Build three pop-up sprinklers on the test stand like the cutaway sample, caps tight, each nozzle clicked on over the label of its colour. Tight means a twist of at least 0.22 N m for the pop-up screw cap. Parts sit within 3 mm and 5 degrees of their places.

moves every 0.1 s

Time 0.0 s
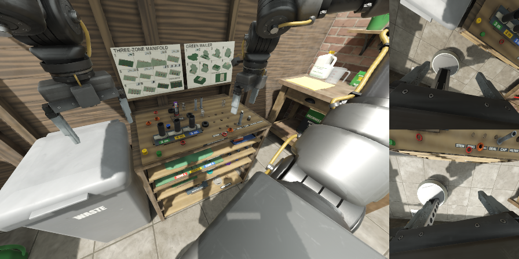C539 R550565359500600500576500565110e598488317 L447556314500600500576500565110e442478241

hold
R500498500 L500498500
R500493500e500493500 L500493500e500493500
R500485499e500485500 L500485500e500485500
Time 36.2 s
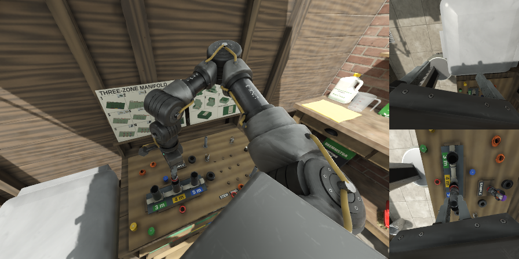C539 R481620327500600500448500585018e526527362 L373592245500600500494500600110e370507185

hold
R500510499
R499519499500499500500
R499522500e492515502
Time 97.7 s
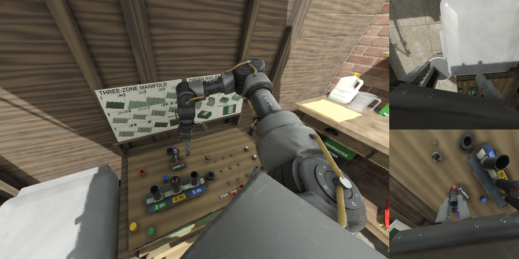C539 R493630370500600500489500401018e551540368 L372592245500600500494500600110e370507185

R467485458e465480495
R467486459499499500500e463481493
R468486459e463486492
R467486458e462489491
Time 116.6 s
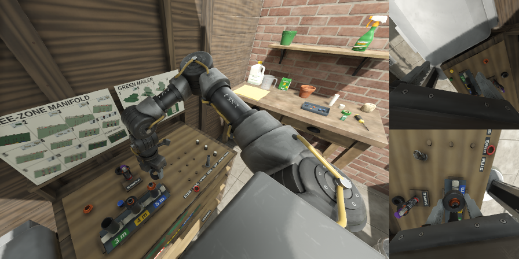C539 R460633328500600500590500457047e507534356 L372592245500600500494500600110e370507185

R482498476499469499500e475493483
R487504483499472500500e482498488
R494506491500480501500
R499504497500489501500
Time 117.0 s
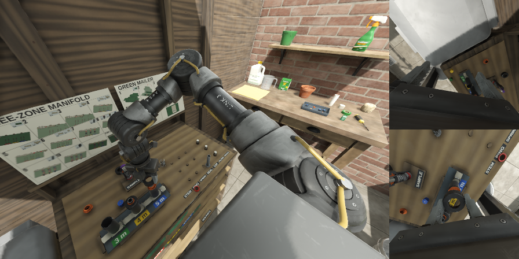C539 R455634322500600500600500492047e499532351 L373592245500600500494500600110e370507185

hold
hold
R500500500
hold
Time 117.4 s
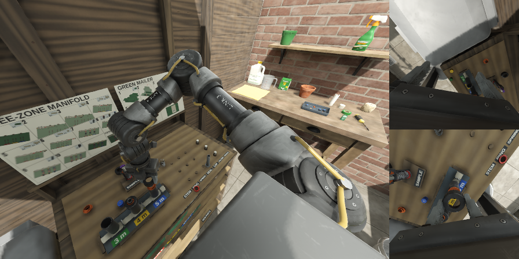C539 R455634322500600500600500494047e499532351 L372592245500600500494500600110e370507185

hold
hold
hold
R500511500
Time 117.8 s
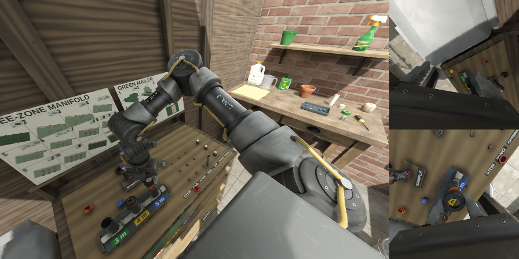C539 R455634322500600500600500493047e499532351 L372592245500600500494500600110e370507185

R500521499
R500524499
R499522500500500500500
R500514500
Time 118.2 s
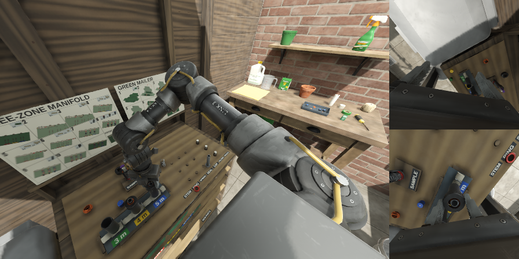C539 R455644322500600500600500493047e497539351 L373592245500600500494500600110e370507185

R501506500
hold
hold
hold
R500501500500522499500
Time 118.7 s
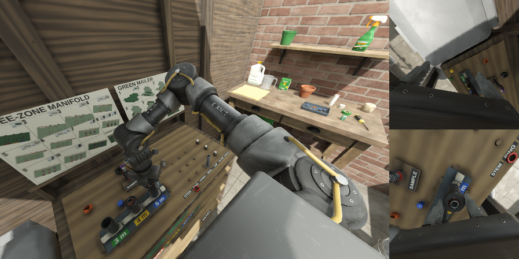C539 R455645322500600500600500493047e496541352 L372592245500600500494500600110e370507185

R500501500500543500500
R500501500500553500500
R500501500500553499500e501508502
R501501500500554500500
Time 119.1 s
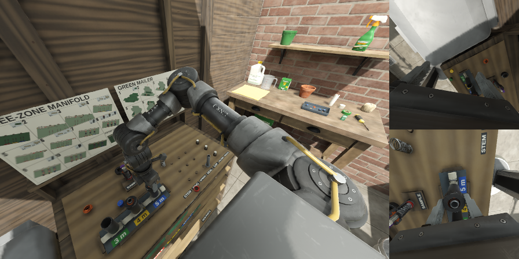C539 R455644322500600500573500431047e497544353 L372592245500600500494500600110e370507185

R501501500500554500500
R501502500500554500500
R501502500500554500500e502508502
R501502500500554500500
